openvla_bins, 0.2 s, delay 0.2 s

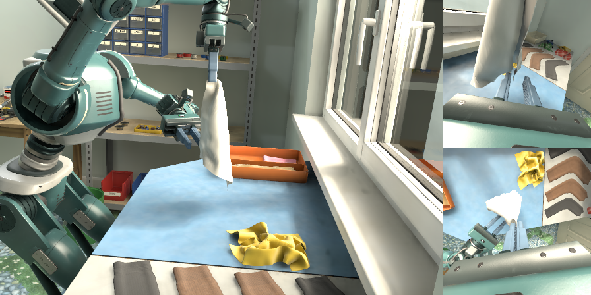R -23 -177 1097, -3 100 5, 8 5 -100, 2. L -75 -12 1180, 43 55 -72, -88 8 -47, 26. Base. Camera 1242, 6 -96 -28

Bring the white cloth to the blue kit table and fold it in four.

128 128 128 128 128 128 4 133 134 120 128 128 128 60 128 128 128
